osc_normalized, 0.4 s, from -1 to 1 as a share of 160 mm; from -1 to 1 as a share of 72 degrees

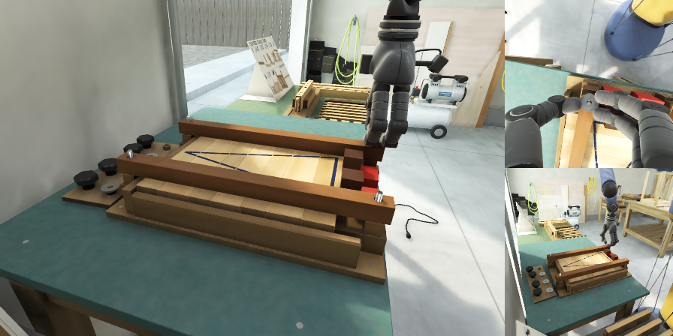R 505 -246 101, 0 0 -100, -38 92 0, 18, tips 0 -23 159, 15 18 160, -15 17 160. Base. Camera 416 316 310, 49 -74 -46, -83 -55 1

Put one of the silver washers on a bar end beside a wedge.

[-0.002, 0.002, -0.026, 0.002, -0.005, 0.000, 0.96, 0.000, 0.000, 0.000, 0.000, 0.000, 0.000, 0.000, 0.000, 0.000, 0.000, 0.000, 0.000]
